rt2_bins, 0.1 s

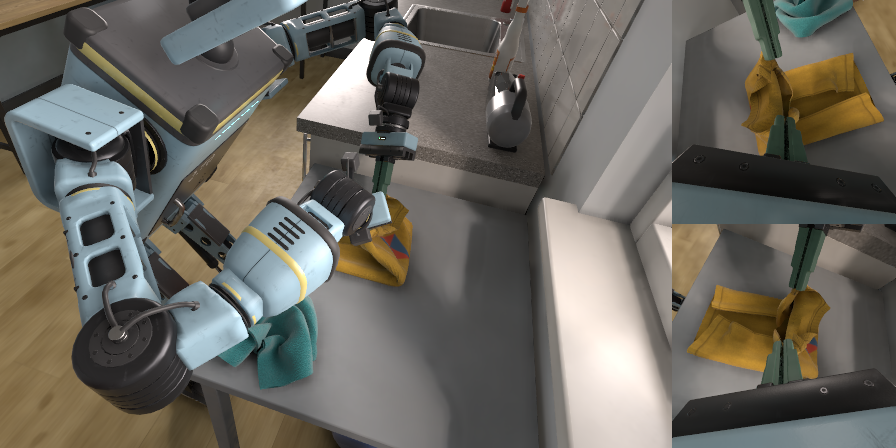R 466 -68 916, 5 66 -75, 85 36 38, 2. L 468 50 912, 9 -64 -77, -86 33 -38, 3. Base. Camera 564 -642 1437, -19 72 -67, 94 32 8

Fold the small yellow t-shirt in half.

0 122 127 124 129 126 135 255 123 128 125 129 124 120 255 128 128 128
